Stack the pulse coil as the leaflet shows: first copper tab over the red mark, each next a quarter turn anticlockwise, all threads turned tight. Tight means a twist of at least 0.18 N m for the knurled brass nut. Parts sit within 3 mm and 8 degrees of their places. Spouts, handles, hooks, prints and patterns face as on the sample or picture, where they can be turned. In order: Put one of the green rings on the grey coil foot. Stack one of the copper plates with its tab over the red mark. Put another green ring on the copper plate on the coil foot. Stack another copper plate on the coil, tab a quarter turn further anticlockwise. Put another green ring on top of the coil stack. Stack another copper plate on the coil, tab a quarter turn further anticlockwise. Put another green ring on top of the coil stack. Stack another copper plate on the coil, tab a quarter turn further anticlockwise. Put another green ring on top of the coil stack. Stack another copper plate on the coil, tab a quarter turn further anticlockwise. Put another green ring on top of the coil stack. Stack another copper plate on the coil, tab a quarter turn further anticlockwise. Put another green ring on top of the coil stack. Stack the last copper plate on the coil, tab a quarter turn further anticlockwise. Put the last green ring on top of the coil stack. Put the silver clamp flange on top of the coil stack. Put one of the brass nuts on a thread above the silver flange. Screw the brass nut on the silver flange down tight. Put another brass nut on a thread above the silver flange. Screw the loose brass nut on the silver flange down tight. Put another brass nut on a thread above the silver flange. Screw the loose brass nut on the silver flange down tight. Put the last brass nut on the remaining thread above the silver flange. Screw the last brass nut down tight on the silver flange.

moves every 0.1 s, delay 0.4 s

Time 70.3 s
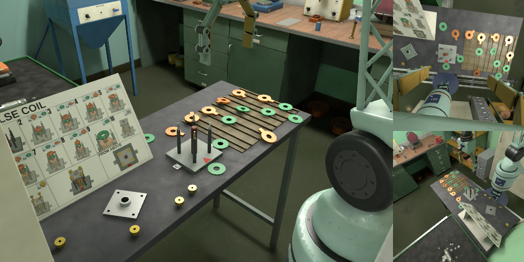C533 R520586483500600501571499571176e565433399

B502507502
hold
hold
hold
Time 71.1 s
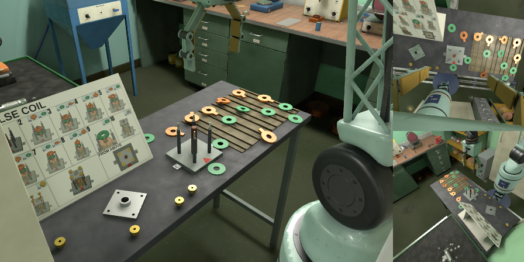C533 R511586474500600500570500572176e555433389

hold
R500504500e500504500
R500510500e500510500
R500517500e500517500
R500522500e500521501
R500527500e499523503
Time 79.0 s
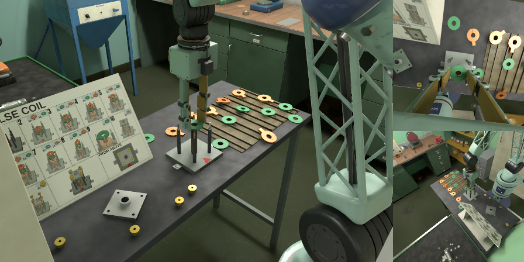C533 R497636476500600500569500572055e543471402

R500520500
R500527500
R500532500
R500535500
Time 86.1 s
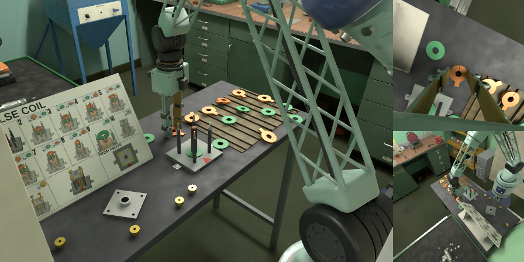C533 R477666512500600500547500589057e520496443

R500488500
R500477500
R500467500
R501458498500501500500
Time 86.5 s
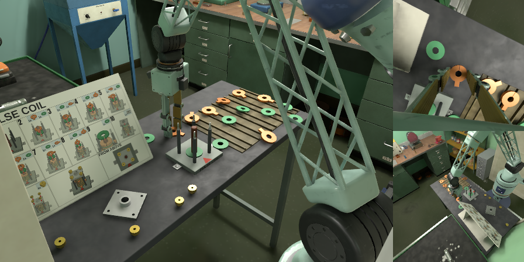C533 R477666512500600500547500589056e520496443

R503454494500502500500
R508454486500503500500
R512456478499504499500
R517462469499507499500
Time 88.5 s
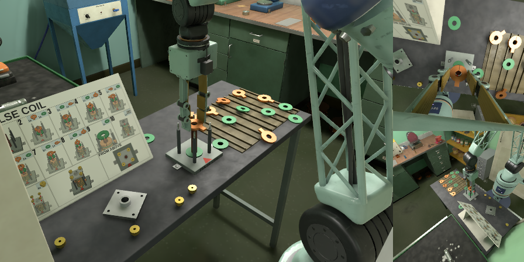C533 R497635476500600500569500573056e543471402

R500505500
R500506500
R500511500
R500517500
R500525501
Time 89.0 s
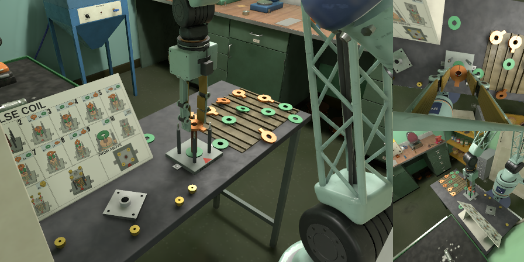C533 R497636476500600500569500573056e543471403

R500531500
R500534500
R500532500
R500527500501499501500
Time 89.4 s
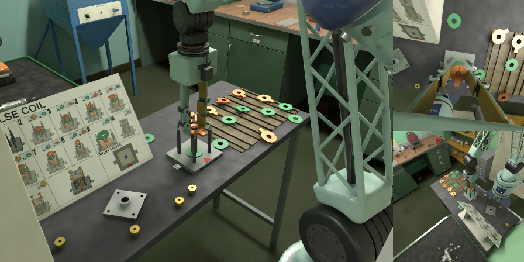C533 R497641476500600500569500573056e541473406

R500520500
R500511500
R500505500
R500501500
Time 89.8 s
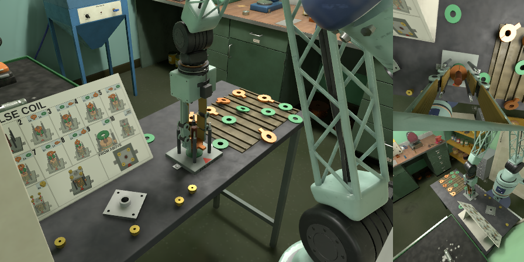C533 R497655476501600500569500573056e535477415

hold
hold
R500501500499500499511
hold
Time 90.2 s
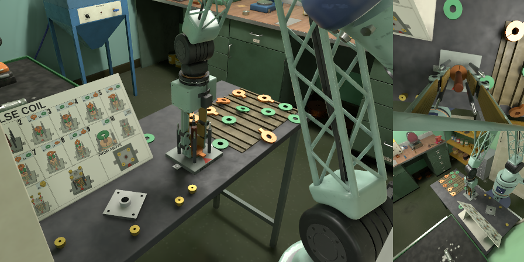C533 R497661476500600500568500573056e533479419

hold
hold
hold
R500501500500501500500
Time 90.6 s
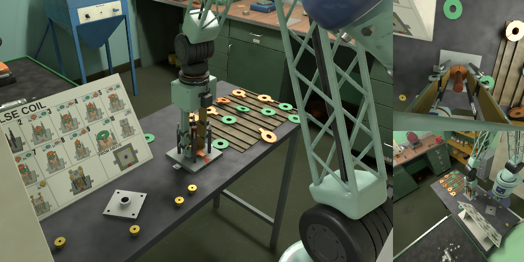C533 R497661476500600500568500573056e533479419

hold
R500500500500500500500
R500500500
hold
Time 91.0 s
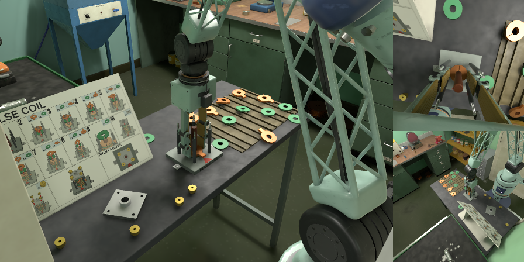C533 R497661476500600500568500573058e533479419

hold
R500496500500500500507
R500492500
R500484500
R500477500
R501468500
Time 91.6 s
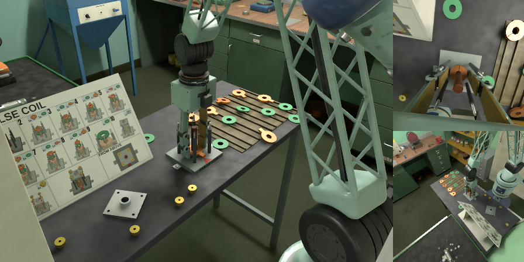C533 R497662476500600500569500573068e533480420

R501463502
R503461506
R507461510
R511462518
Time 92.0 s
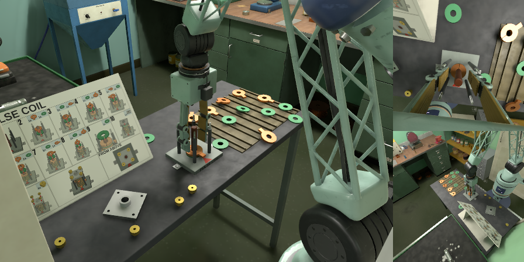C533 R497654476500600500569500573067e535477415

R515466524
R519474530
R522483534
R524495537
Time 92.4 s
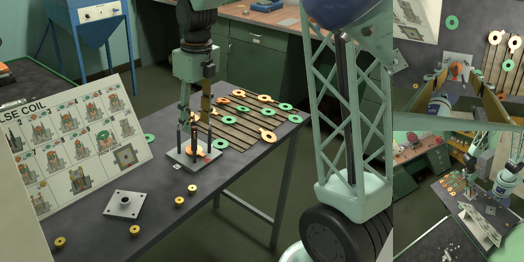C533 R499637479499600500569500573074e543472405

R524506538
R524518538
R524526537
R524534537
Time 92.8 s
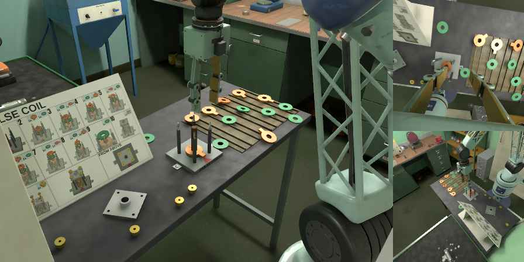C533 R508626492499600499568501573075e548471405

R524538537
R523540536
R522538534
R519533529
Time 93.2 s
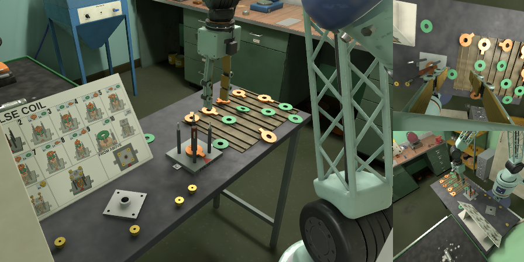C533 R518634507499600498569502573075e549476419

R515527523
R511519515
R507512510
R503506505
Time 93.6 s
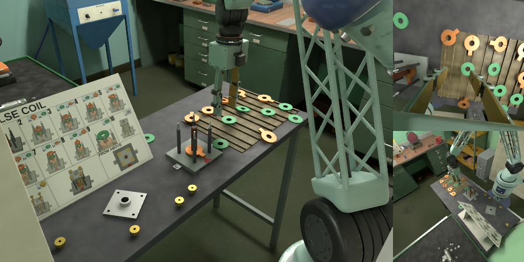C533 R527650522499600498569502573075e550485437

R501504502
hold
hold
hold
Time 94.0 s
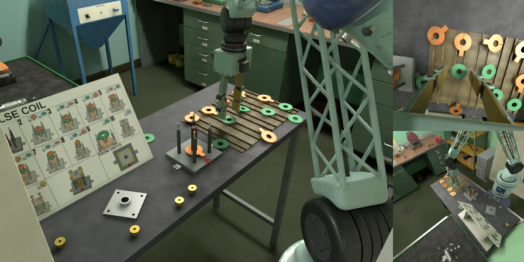C533 R531657528499600499569501573074e551490446

R500502499500501500500
R500506499
R500510500
R500512500
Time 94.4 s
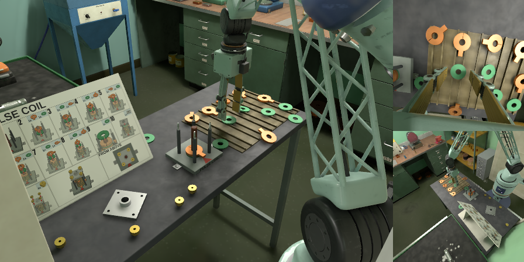C533 R531658528500600500569500573074e551490447

R500510500
R500507500
R500504500
hold
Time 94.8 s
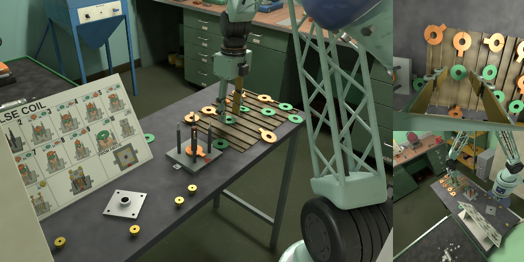C533 R531661528500600500569500572074e550491448

hold
hold
R500500500500500500471
hold
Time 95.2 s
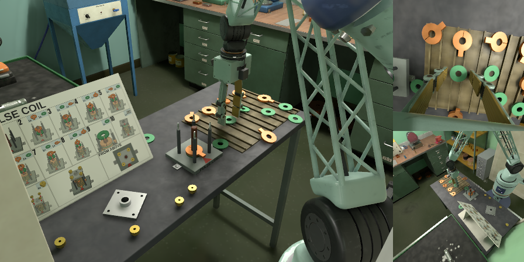C533 R531664528500600500569500572075e550493450

hold
hold
hold
hold
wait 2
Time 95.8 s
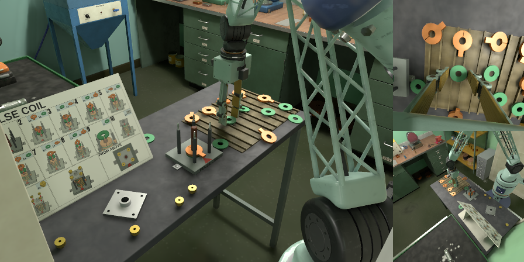C533 R531663528500600500569500572058e550493450

R500498500
R500496499
R498491497
R495486493
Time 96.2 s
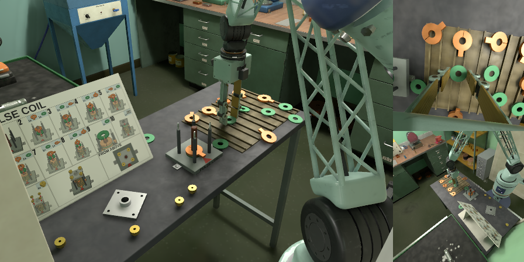C533 R531663528500600500569500572056e550493450

R491479486
R487473480
R483469473
R479467468
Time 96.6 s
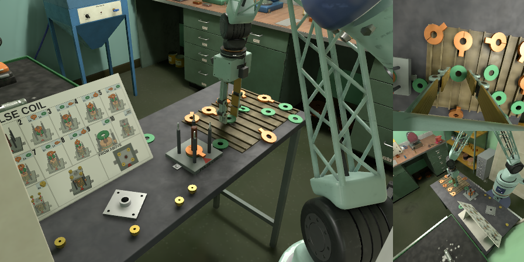C533 R531661527500600500569500572056e550492448

R477466465
R476467464
R476470464
R476474464
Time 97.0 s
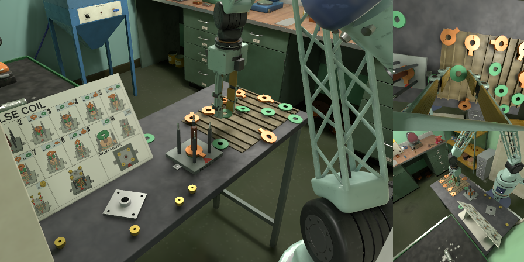C533 R525649518500600501569499572056e549484437

R477480463
R477486464
R477492464
R477499465
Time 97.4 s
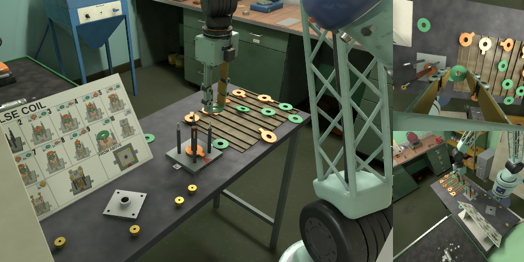C533 R514635502501600502569498572056e548476419

R479505469
R483511475
R488512481
R492511488499500501500
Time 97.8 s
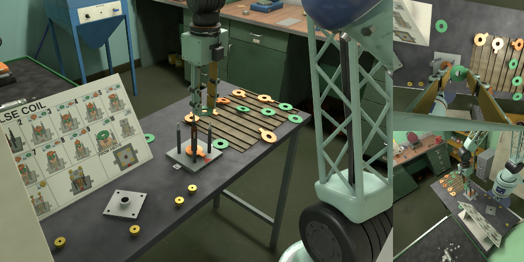C533 R504630487501600502569498572056e547471406

R496507494
R498504498
R499502499
R500502500
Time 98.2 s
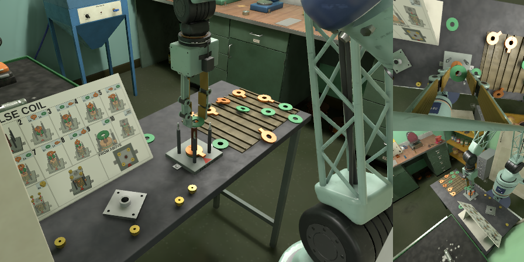C533 R498634477501600501569499572056e544471402

hold
R500500500
hold
hold
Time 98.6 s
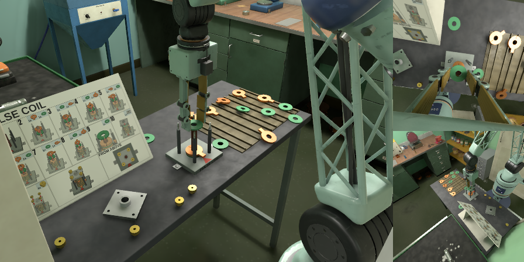C533 R497636476500600500569500572056e543471402

hold
R500502500
R500504500
R500507500
R500510500
R500518500
R500525500
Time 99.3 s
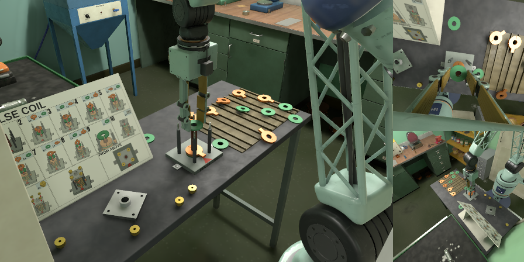C533 R497636476500600500569500572056e543471403

R500532500
R500536500
R500533501
R501526500
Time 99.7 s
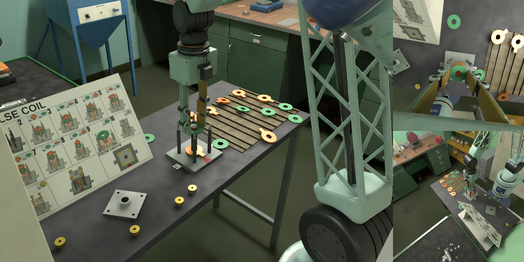C533 R497641476500600500569500572056e541472406

R500515500
R500507500
hold
R500501500
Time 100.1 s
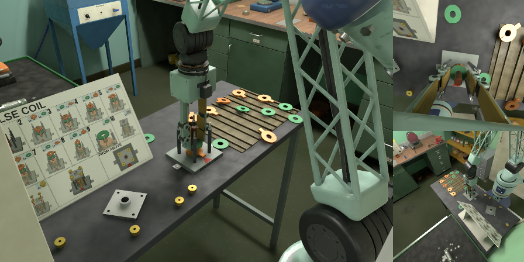C533 R497656476500600500569500572056e535477415

hold
hold
R500501500500500500512
hold
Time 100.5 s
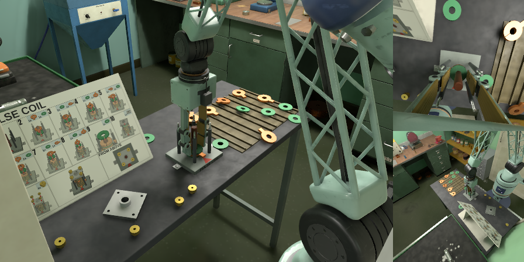C533 R497660476500600500569500572056e533479418

hold
hold
hold
hold
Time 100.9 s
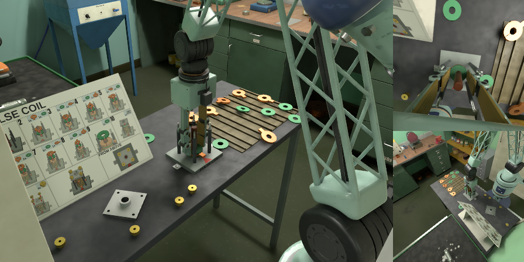C533 R497660476500600500569500572057e533479418

R500496500
R500491500
R500483500
R500477500
R500468500
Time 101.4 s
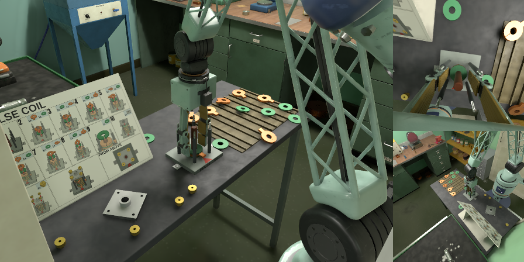C533 R497660476500600500569500572068e533479418

R500463500
R501460502
R501461506
R503464514
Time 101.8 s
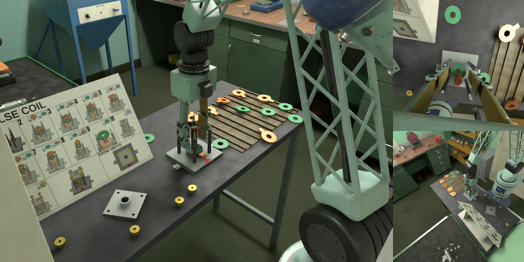C533 R497652476500600500569500572068e536476414

R504468522
R506476531
R508484537
R509492542
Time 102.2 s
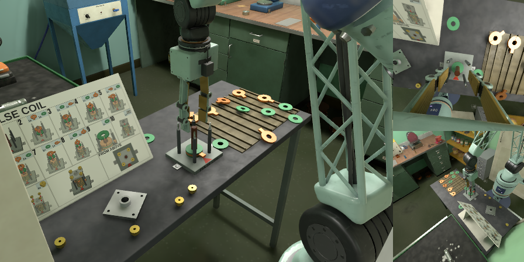C533 R498635478500600501569500572068e543471403

R509499544
R509505546
R510511545
R510518545
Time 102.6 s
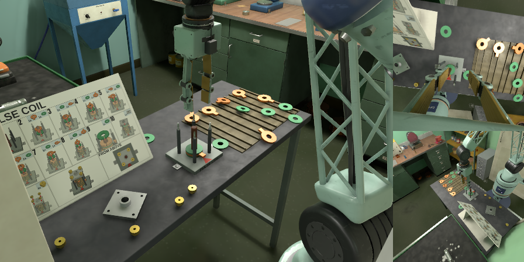C533 R500625491499600499569501572068e546471405

R510524545
R509532545
R510538545
R509541544502501500500
